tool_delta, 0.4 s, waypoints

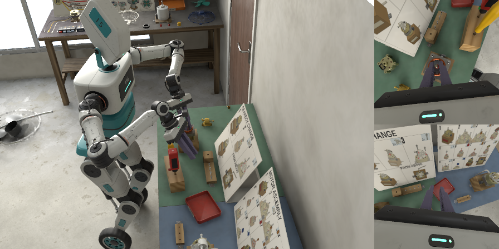R -25 1177 1237, 49 85 -18, -33 0 -94, 20. L -56 1320 1600, 25 90 -37, -83 0 -56, 17. Base. Camera 1456, -3 63 77, 100 4 0

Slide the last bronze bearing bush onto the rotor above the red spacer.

L529498439501500498500 B500500500
